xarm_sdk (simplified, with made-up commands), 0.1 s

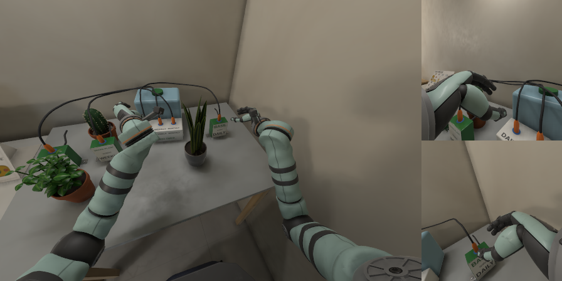R 602 -270 187, 71 54 -46, 63 -77 7, 40, tips 13 13 105, 20 65 106, 5 66 105. L 667 103 207, 81 -15 -57, -44 -80 -41, 40, tips 13 -13 105, 20 -65 105, 6 -66 105. Base. Head -16 34. Camera 200 -26 516, 65 -23 -73, -27 -96 6
right.set_servo_cartesian([602.1, -269.5, 187.4, 171.7, -62.5, 46.5])
right.set_gripper_position(422)
right.move_thumb(12.6, 12.9, 104.7)
right.move_index(19.9, 65.3, 105.6)
right.move_middle(5.4, 65.7, 105.1)
left.set_servo_cartesian([667.3, 103.3, 206.8, -144.0, -45.2, -56.3])
left.set_gripper_position(426)
left.move_thumb(12.6, -12.6, 104.8)
left.move_index(20.1, -65.5, 105.0)
left.move_middle(5.7, -65.7, 105.2)
base.move(0.0, 0.0, 0.0)
head.move(-16.2, 33.7)

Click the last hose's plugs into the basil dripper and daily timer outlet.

right.set_servo_cartesian([581.5, -270.3, 204.6, 173.1, -58.4, 45.3])
right.move_thumb(12.6, 13.6, 104.7)
right.move_index(20.0, 65.7, 105.6)
right.move_middle(5.4, 65.6, 105.5)
left.set_servo_cartesian([644.2, 116.6, 230.3, -153.2, -48.8, -49.8])
left.set_gripper_position(431)
left.move_thumb(12.7, -12.6, 104.8)
left.move_index(20.1, -66.2, 104.9)
left.move_middle(5.7, -65.8, 105.2)
base.move(0.0, -0.1, 0.0)
